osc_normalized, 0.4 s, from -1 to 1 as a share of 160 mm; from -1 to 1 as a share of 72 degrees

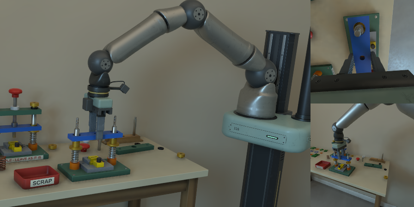R 629 -273 926, 0 0 -100, 35 94 0, 40. Base. Camera 1640 654 1304, -80 -56 -19, -59 80 9

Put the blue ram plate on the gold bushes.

[0.001, 0.001, -0.060, 0.000, 0.000, 0.000, 0.46, 0.000, 0.000, 0.000]
